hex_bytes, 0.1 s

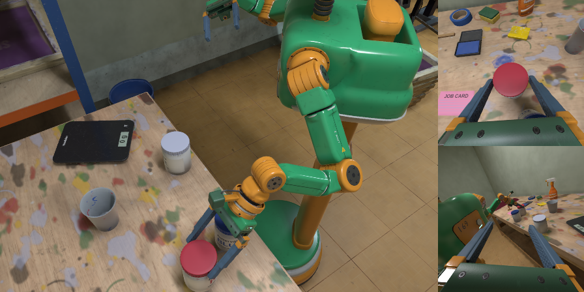R 8 519 896, 4 14 -99, -90 44 3, 80. L -35 692 306, -56 75 -36, -53 2 85, 80. Camera 791, 0 75 66, 100 0 0

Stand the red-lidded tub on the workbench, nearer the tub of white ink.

8008008008008008000008017FF8007EE7F47F0800
